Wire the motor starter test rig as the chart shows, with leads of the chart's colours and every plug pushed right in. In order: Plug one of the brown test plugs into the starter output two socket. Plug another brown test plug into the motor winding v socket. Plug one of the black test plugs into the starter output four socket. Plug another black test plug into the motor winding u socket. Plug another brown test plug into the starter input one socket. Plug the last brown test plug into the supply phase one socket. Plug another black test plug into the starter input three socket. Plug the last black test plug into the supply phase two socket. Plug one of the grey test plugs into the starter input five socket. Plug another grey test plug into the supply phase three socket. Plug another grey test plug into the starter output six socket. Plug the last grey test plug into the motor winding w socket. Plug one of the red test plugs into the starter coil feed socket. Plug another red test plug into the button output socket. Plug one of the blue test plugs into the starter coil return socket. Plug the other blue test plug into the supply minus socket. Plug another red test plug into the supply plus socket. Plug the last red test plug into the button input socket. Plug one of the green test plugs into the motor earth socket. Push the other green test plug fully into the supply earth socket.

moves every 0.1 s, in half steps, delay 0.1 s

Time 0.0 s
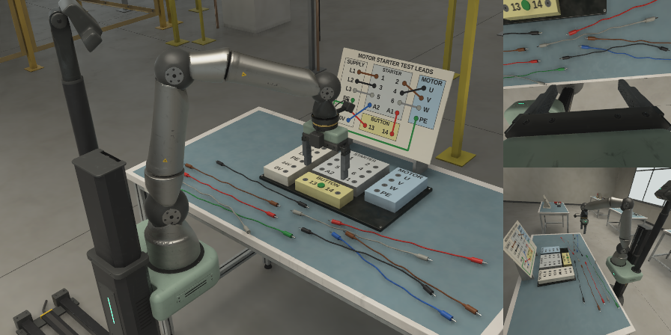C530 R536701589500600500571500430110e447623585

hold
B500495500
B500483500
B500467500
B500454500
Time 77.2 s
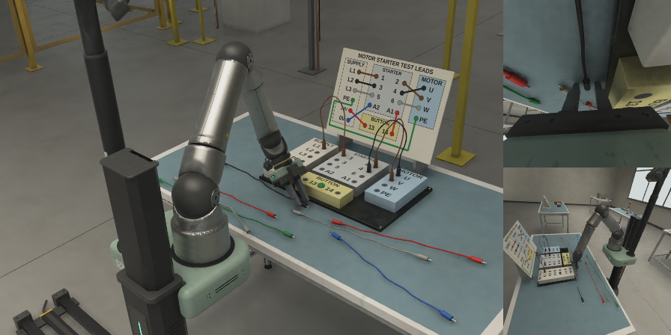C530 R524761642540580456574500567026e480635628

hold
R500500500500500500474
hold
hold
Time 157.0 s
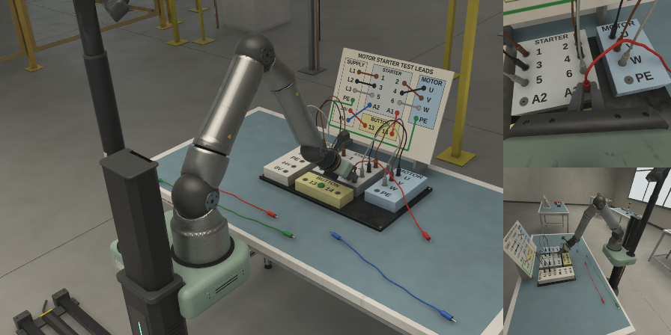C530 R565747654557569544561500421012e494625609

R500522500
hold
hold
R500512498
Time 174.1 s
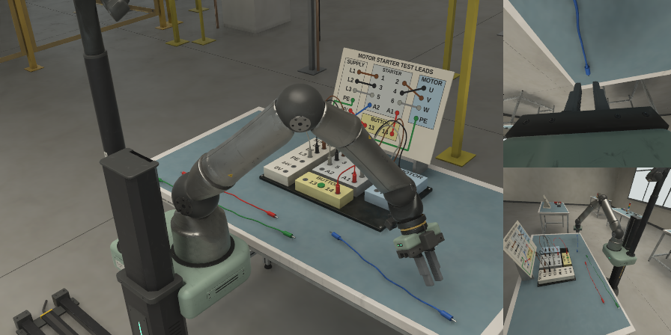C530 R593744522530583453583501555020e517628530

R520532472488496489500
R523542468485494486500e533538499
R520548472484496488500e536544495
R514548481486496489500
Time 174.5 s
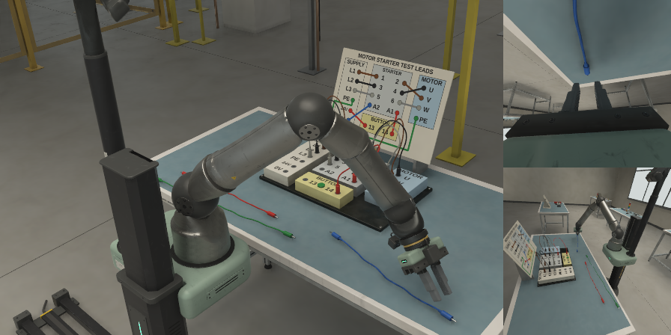C530 R597751516538575446582500558026e522634531

R509542488
R504534493497498497500
R503522497
R500514500
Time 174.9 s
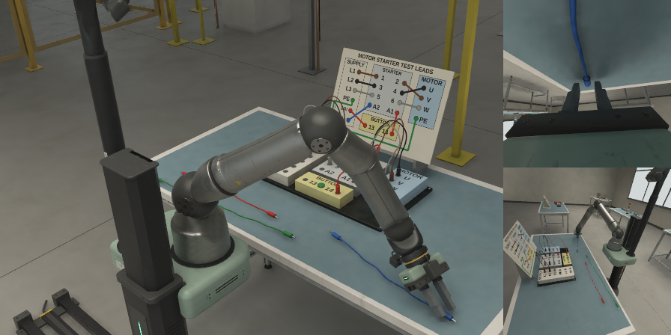C530 R599760513542571443581500559026e528642530

R500506500
hold
hold
hold
R500500500500500500474
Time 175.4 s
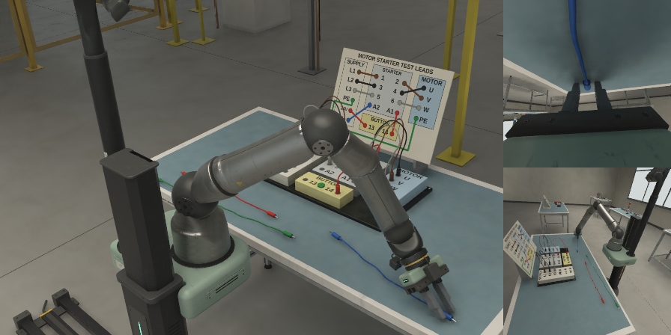C530 R599761513542571443581500559026e529643530

hold
hold
hold
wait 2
R502486502
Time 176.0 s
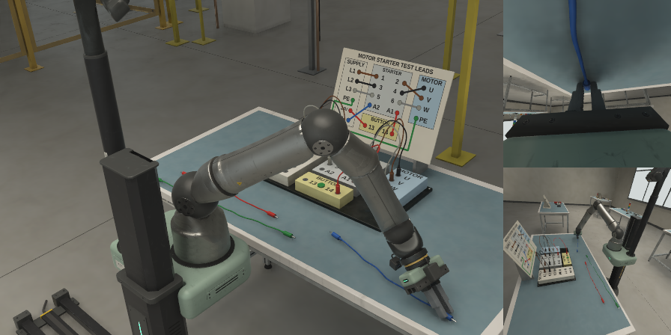C530 R599761513542571443581500559012e529643530

R502466509502502500500
R497440524507506506500e470456508
R487422540514508511500e457442509
R472420553518512512500e450438512
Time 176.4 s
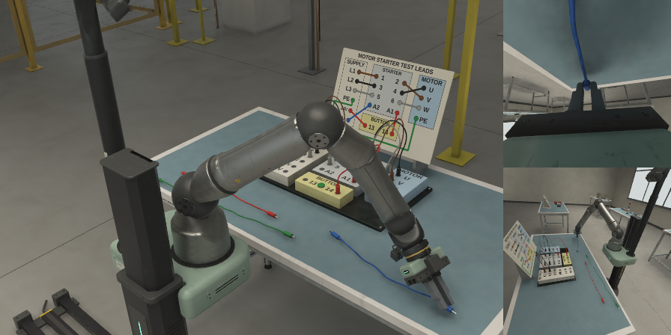C530 R599754516540573444582499558012e525638531

R457430566522514513500e450444512
R447444573523514515500e453452510
R441454575523514515500e457458509
R436464578524514513500e459464508
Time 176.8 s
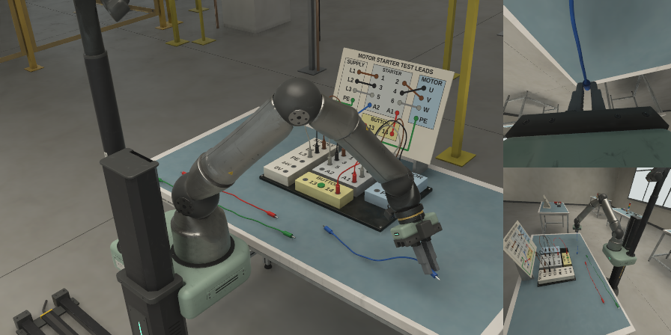C530 R591738530528584453587499550012e514625534

R434470578524516513500e462470506
R432478577524516511500e466474505
R432482577524516511500e468476505
R432486579524516511500e470478506
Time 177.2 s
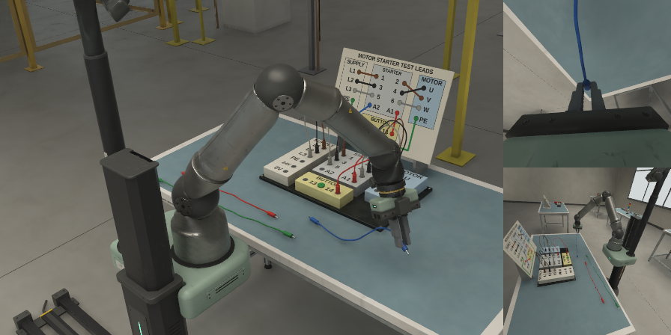C530 R576731547516593466592499540012e506618536

R432490577525516509500e470480506
R430492577525518509500e470482506
R430492577525518509500e470484506
R432496579523518507500e472484506
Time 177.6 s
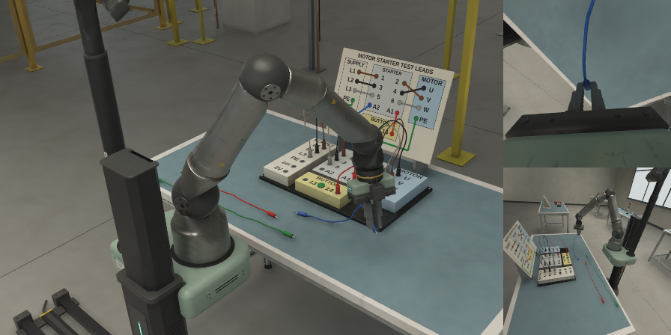C530 R561729564506598482596499528012e499613538

R432498579523518505500
R434498580525518506500
R436498580525518506500
R438500581524518503500
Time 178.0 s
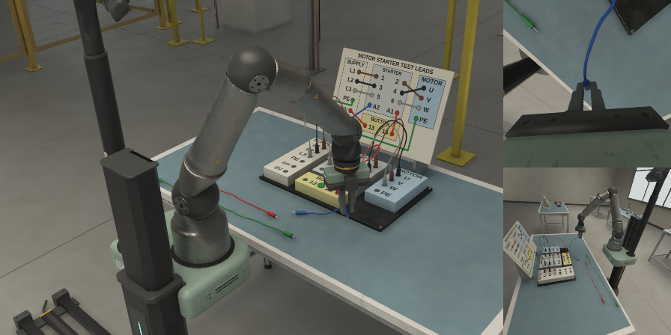C530 R547728581501600499599499515012e492609540

R437502583524520501500
R439504585524520501500
R443504586524520501500e494496509
R446504589524520501500
